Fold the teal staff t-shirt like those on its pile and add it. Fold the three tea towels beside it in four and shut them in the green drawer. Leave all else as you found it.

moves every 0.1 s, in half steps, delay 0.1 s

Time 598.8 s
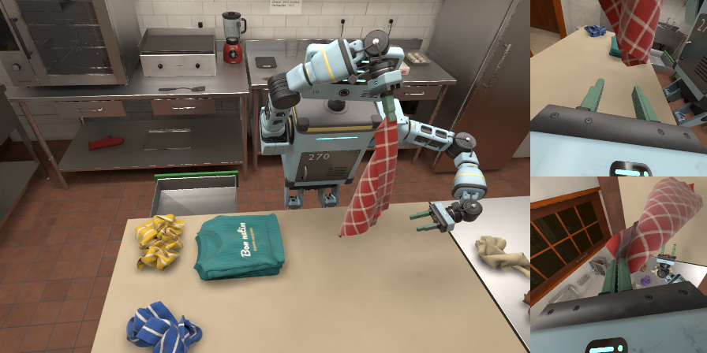C542 R591622449526579445491559580002e517624494 L653745458404526490490500599050e717704535

hold
hold
hold
hold
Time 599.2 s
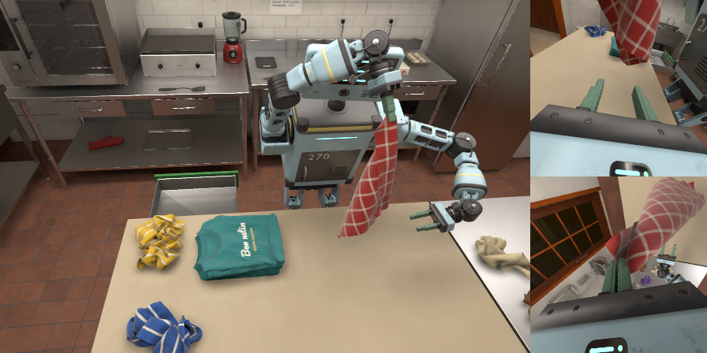C542 R591622449526579445491559580002e517624494 L653745458404526490490500599050e717704535

hold
hold
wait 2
R500500500503506494500 L500496500
R497502500507512490500 L500492500
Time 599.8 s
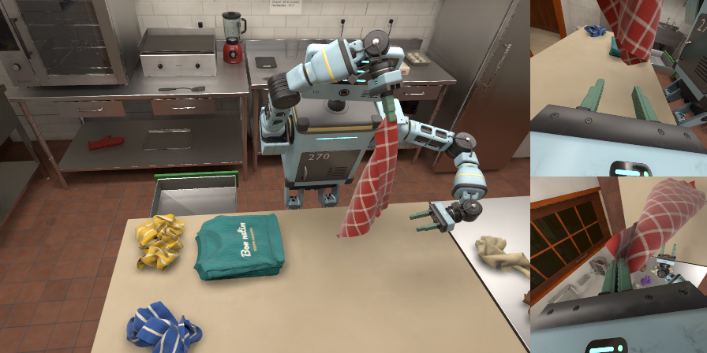C542 R591622449526579445491559580002e517624494 L653745458404526490490500599050e717704535

R497502500510520487500e497498506 L497488500
R497502500512526481500 L497486500
R499502501512528478500 L500486500
R497502500514528477500 L500486500
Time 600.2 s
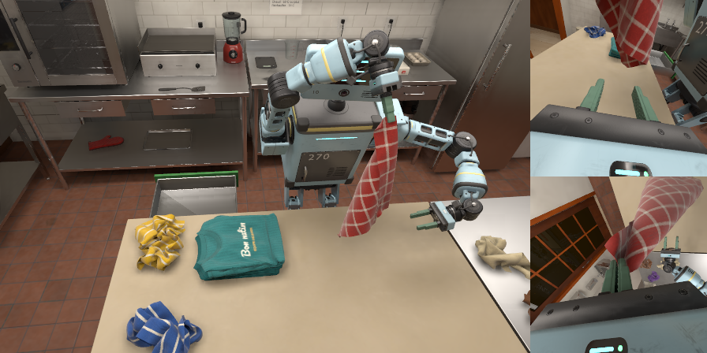C542 R591623449527580447509553584002e516623495 L653743458404526490490500599050e717704535

R499504499515528478500 L499486499
R499502499515528478500 L499486499
R499502501514528480500 L497486500
R499502501514528480500e492496506 L499484501
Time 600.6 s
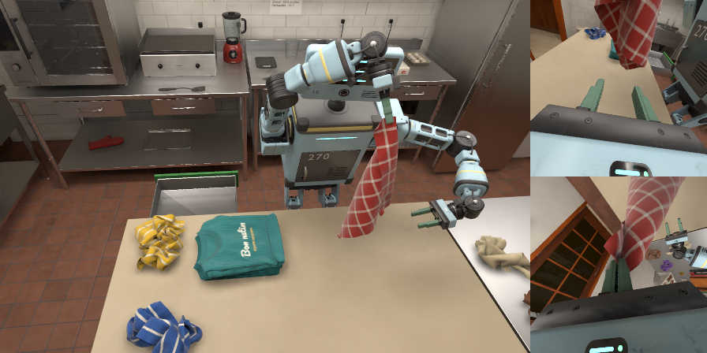C542 R591624449529581450536540585002e515624494 L653740458404526490490500599050e718703536

R497502500514528480500 L499484501
R497500500512528478500e493504493 L497486500
R499504499514528477500 L497486497
R499502499515528478500 L499484499500498500500
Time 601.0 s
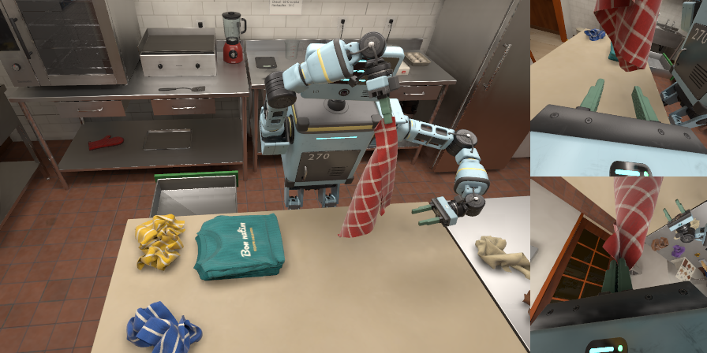C542 R590624449531582451558524578002e514624494 L652737458404526490490500599050e718702537

R497500500514528480500 L497484500
R497502503514528480500 L499486501
R497502500514526480500 L497486500
R497502497514526480500 L497486500
